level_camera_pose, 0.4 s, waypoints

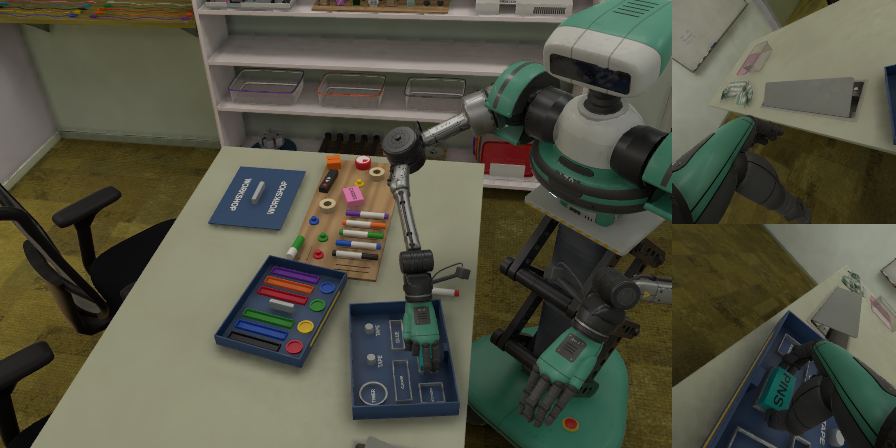R 137 1166 950, 1 100 0, 3 0 -100, 53, tips 15 13 125, 24 81 126, 6 81 126, -10 43 56, -22 42 51. L 307 951 684, -1 100 0, 79 1 62, 96, tips 15 12 123, 21 -106 124, 4 -106 125, -13 -107 122, -28 -104 102. Base. Camera 1196, -4 63 78, 100 6 0
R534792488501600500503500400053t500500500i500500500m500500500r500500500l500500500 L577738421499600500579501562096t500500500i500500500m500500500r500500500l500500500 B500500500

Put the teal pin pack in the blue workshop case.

R534791488501600500502500400059t500496500i500504500m500504500
